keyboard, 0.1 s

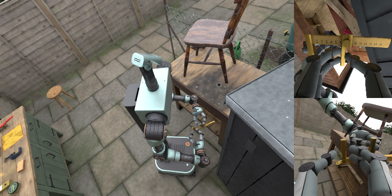R 38 1247 560, -8 0 100, 89 -45 7, 28, tips 0 -23 145, 12 22 146, -12 22 146. L 99 1213 601, 11 5 -99, 89 -45 8, 5, tips 0 11 144, 12 -10 146, -12 -10 146. Camera 1334, -22 77 60, 96 28 0

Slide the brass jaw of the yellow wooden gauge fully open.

R> a1 w5 x7 thumb 0 2 0 index 0 -2 0 middle 0 -2 0 L> x5
